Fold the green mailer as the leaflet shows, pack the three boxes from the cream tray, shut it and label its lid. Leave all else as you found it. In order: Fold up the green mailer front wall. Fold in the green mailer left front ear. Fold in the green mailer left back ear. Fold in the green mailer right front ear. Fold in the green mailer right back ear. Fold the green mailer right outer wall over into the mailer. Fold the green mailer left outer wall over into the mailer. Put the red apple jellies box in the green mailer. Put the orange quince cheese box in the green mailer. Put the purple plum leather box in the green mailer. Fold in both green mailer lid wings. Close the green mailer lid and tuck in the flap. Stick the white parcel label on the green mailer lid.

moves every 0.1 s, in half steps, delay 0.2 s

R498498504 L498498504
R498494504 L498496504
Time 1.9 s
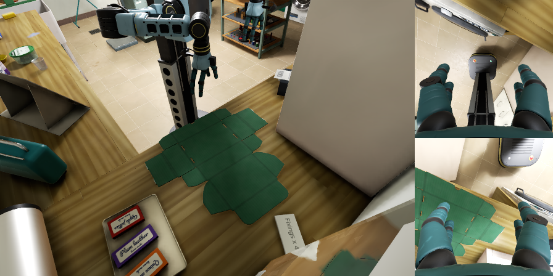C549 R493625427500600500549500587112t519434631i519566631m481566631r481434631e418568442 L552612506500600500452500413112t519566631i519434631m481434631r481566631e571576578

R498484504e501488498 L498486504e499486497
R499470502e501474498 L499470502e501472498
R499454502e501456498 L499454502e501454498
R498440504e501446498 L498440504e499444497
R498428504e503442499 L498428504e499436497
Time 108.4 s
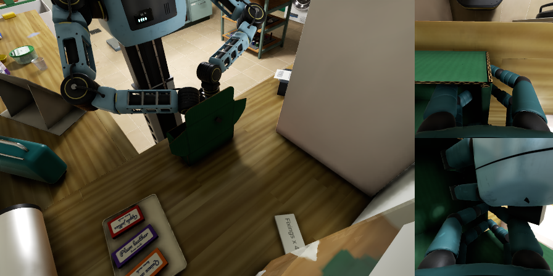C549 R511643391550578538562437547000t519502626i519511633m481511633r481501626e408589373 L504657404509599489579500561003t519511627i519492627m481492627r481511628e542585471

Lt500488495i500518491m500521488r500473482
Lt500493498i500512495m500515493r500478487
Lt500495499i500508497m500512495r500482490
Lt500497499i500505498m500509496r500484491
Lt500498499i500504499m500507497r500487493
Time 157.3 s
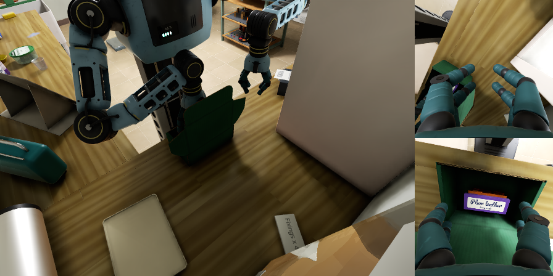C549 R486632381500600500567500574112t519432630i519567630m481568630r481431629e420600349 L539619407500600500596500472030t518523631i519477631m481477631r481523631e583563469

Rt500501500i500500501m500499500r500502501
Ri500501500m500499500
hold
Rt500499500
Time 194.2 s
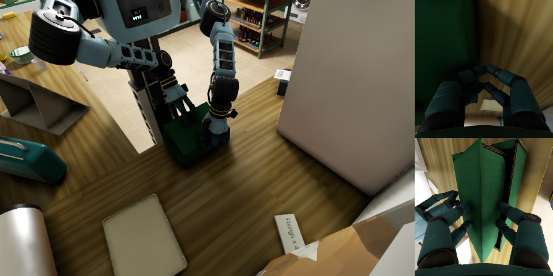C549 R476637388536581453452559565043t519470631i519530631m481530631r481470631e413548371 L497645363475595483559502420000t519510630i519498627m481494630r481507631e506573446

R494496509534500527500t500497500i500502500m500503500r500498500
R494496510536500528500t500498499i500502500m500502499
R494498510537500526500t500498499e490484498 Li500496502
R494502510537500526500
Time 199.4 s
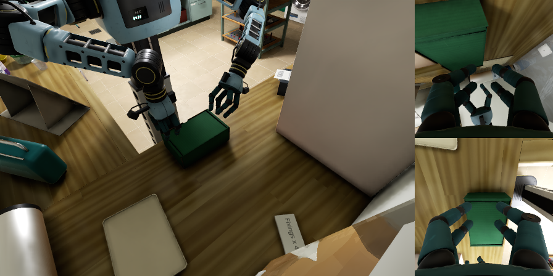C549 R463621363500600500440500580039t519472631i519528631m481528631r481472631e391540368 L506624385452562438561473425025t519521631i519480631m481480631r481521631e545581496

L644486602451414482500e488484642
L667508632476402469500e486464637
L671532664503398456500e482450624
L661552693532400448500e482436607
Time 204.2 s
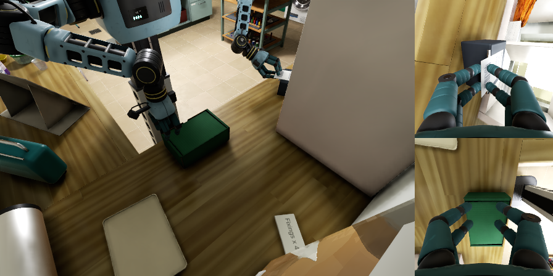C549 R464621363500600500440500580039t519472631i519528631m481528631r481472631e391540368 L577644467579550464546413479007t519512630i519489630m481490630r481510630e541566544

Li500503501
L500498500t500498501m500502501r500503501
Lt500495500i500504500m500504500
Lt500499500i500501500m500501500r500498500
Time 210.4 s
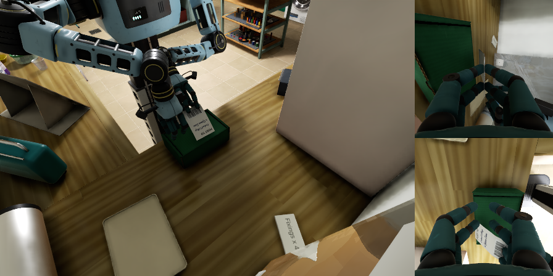C549 R470623362506599492440510580016t519483631i519516631m481516631r481484631e396540368 L481623387550547427526412461000t519507630i519495630m481495630r481507630e504612485

R527504502493500495500t500505500i500496500m500496500r500504500 L480510490
R525504502493500495500t500505500i500496500m500496500r500504500
R519502501t500505500i500496500m500496500r500504500
R510500502t500505500i500496500m500496500r500504500
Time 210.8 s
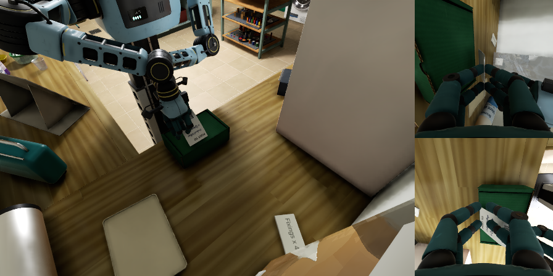C549 R475624361509599488441515579005t519489631i519510631m481512631r481489631e399540368 L475625383553545428527411464000t519507630i519495630m481495630r481507630e496612479

Rt500504500i500496500m500496500r500504500
Ri500496500m500496500r500504500
Rt500501499i500498499m500498500r500501500
Rt500505498i500494497m500495498r500505498
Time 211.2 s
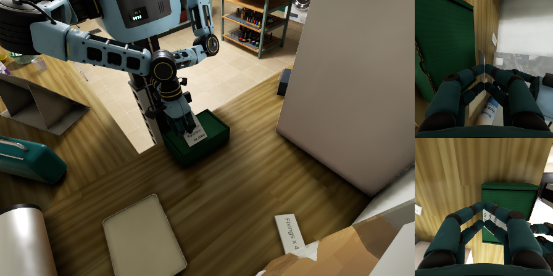C549 R477624361510599486441517579000t519494631i519508631m481508631r481493631e400541369 L475625383553545428527411464000t519507630i519495630m481495630r481507630e496612479

Ri500494497 L501498503500498500500
hold
hold
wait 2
Rr500505498
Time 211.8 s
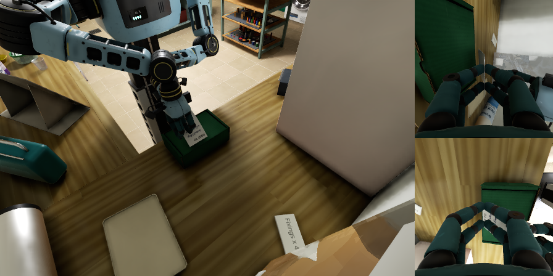C549 R477624361510599486441517579000t519495631i519507631m481507631r481494631e400541369 L475625383554545429527411464000t519507630i519495630m481495630r481507630e495612479

L502498505
Rt500503498i500495498
L502500505
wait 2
Rm500496498r500504498
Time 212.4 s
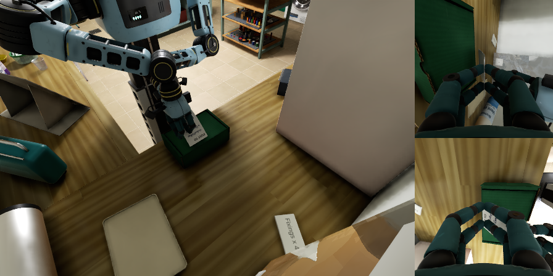C549 R477624361510599486441517579000t519494631i519507631m481507631r481494631e400541369 L475625383554545429527411464000t519507630i519495630m481495630r481507630e496612479

Rt500503499
R508500512504500502500t500502499i500497498m500497498r500503498 L500504504
R524502527509500506500t500498499i500500499m500500499r500500499 L501514509
R535506542511500509500t500493500i500506500m500505500r500494500 L501526513498500499500
R542506550514500512500t500492500i500507500m500506500r500493500 L498532516496500498500
R539508548514500512500t500492501i500508501m500507501r500492501 L495534517494500498500
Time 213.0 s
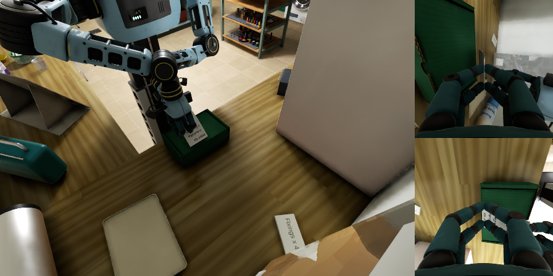C549 R478624362509599488441515579000t519494631i519507631m481507630r481494631e402541369 L475626383554545429527411464000t519507630i519495630m481495630r481507630e496612479

R532512543517500511500i500505500 L491534516495502496500
R521522532514500508500 L490534515
R508540523509500506500 L490534513
R501556513 L493532512
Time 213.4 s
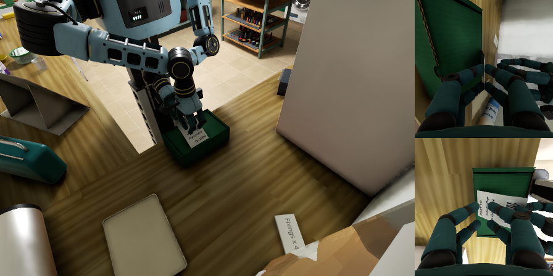C549 R483625369503600495440506580012t519485631i519514631m481513631r481487631e411543370 L475631385554543428527410466000t519507630i519495630m481495630r481507630e496613482

R496568509t500501500i500499500 L494528509
R497564507 L497522507
R497552507e511520505
R498536506
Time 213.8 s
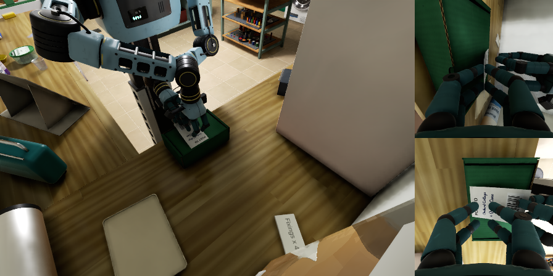C549 R485634372499600500440499580015t519484631i519516631m481515631r481485631e415548371 L473637387554542427525409466000t519507630i519495630m481495630r481507630e495614483

R498526504
R498518504
Ri500501501
Li500509496r500484492
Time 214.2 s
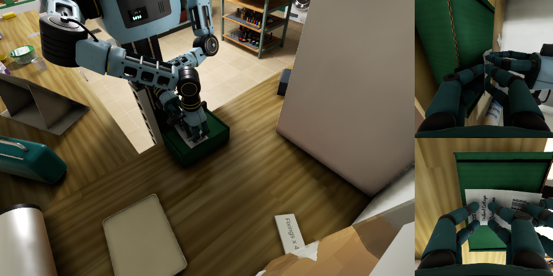C549 R485641373500600500440500580013t519485631i519514631m481514631r481485631e416551372 L473639387554542427525409466000t519507630i519495630m481495630r481507630e495614484

Ri500502501
Rm500502501
hold
Ri500503502
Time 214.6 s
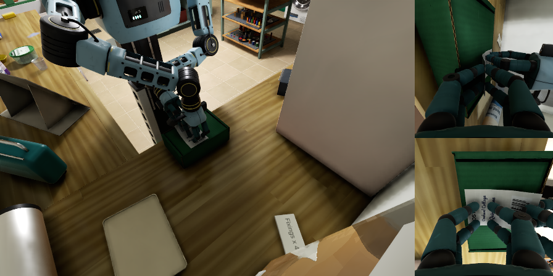C549 R485641373500600500440500580012t519485631i519514630m481514630r481485631e416551372 L473639387554542427525409466000t519507630i519495630m481495630r481506630e495614484

Rm500502502
Rm500503502 Lt500494497i500507497m500510495r500488494
Lt500498499i500503499m500503498r500496498
Rt499500500 L499494502t500501500i500499500m500499500r500501500
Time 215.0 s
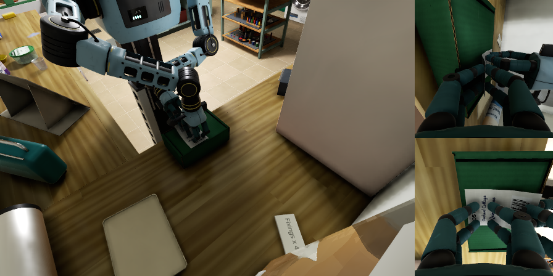C549 R485641373500600500440500580012t519485631i519514631m481514630r481485631e417551372 L473639387554542427525409466000t519506630i519495630m481495630r481506630e495614484

Ri500504502 Lt500503500i500497500m500497500r500504500
Rt499499500r500499500 Lt500505500i500495500m500496500r500506500
Ri500503501m500503501r500499500 Lt500513500i500487500m500487499r500513500
Lt500511500m500486499
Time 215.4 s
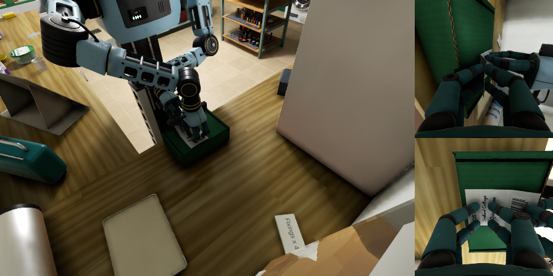C549 R485641373500600500440500580012t519486631i519514631m481515631r481486631e417551372 L473639387554542427525409466000t519508630i519493631m481492631r481507630e495614483

Rt500499500i500504501 Lt500507501m500487499r500508501
Lm500488500
L496504505500500500500m500488500
Rt501498501 Lm500488501r500501500
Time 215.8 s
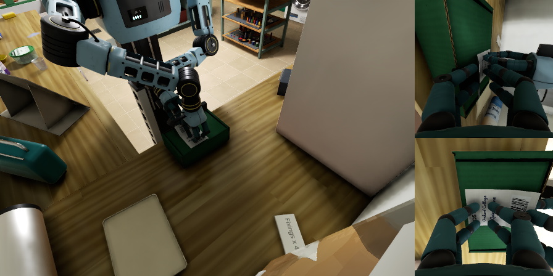C549 R485641373500600500440500580013t518486631i519515631m481515631r481485631e417552372 L473638387554542427525409467023t519520631i519481631m481484630r481519631e495614483

L498502504t500501500m500488501
L499500502m500487502
Rm500504501r500498501 L500496500m500487502
L500494500m500487502
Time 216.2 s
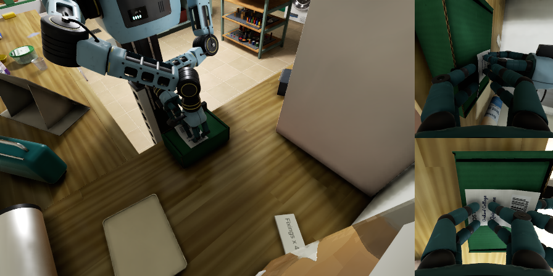C549 R485641373500600500440500580013t519485631i519515631m481515631r481486631e417552372 L473638387554542427526409467025t519520631i519479631m481482629r481520631e495614483

Rt500498501 L501492498m500488502
L503490499m500490502
L503492497m500492502
Lm500495502r500502501
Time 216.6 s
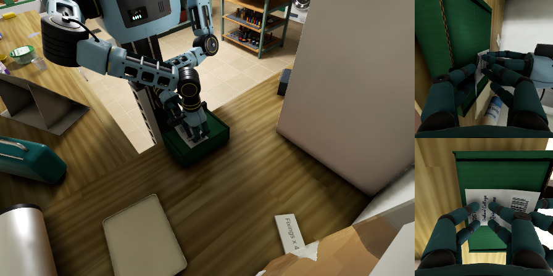C549 R485641373500600500440500580013t519485631i519515631m481515631r481486631e417552372 L473637387554542427526409467024t519520631i519479631m481476630r481519631e495614483

Lt500503501m500499502r500503501
Rm500503501 Lm500501501
Lt500504501m500503500r500504501
Rt500497502r500497502 Lt500505501m500504500r500505501
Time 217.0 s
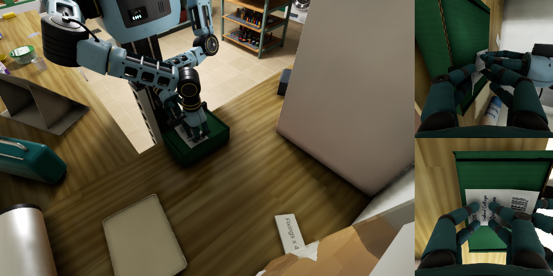C549 R485641373500600500440500580014t519485631i519515631m481516631r481486631e417552372 L473636387554542427526409466023t519518630i519479631m481471632r481518631e495614483

Rm500502501 L500500500m500505499
L498500506t500506501m500505499
Rr500496502 L494498510m500505499r500505501
Rt500496501 L490498515m500506499r500505501
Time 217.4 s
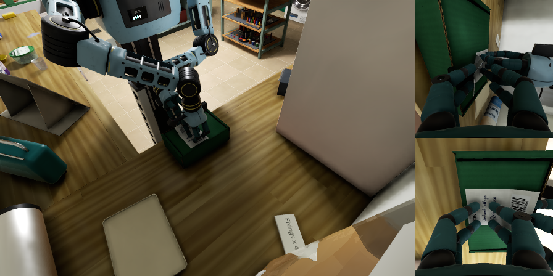C549 R485641373500600500440500580014t519486631i519516632m481516632r481486631e417552372 L473636387554542427525409467024t519519631i519479631m481474632r481519631e495614483

Ri500501500m500501500r500495501 L485498520t499504501r500504501
L481498525t499502501m500507498
Rt500495501 L482498527t500498500m500502499r500498500
Ri500501500m500501500 L481500525t500496499
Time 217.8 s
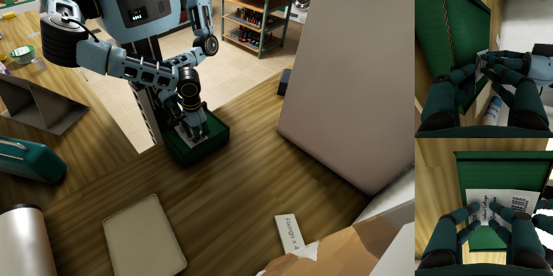C549 R485641373500600500440500580014t519486631i519517632m481516632r481486631e417551372 L473636388554542427525409467028t519523631i519479631m481476633r481523631e495614484

Ri500501500 L479504530r500497499
Ri500499500m500501500 L475504535
Ri500499500 L476504533
Rt500497502r500496502
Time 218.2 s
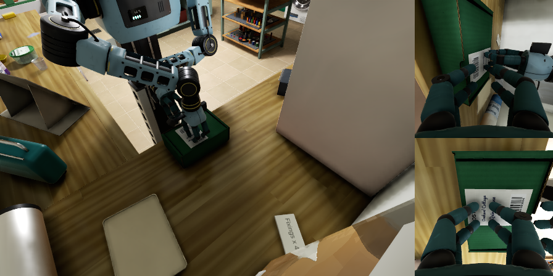C549 R485641373500600500440500580015t519485631i519516631m481516631r481485631e417551372 L469636393554542427525409467026t518521631i519479631m481480631r481522631e494615486

Rm500500501
hold
Rm500499500
hold
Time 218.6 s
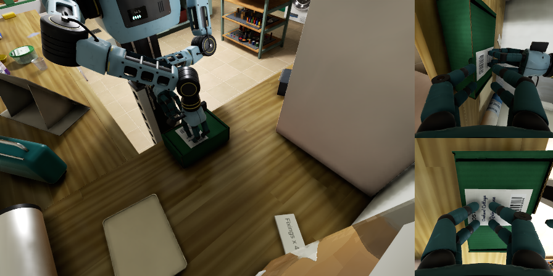C549 R485641373500600499440501580015t519485631i519516631m481516631r481485631e417551372 L466636397554542427525409467026t518521631i519479631m481480631r481521631e493616488

hold
Rm500499499
hold
L501500498
hold
Rr500495501
Rt499496501
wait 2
R499492502 L505496519
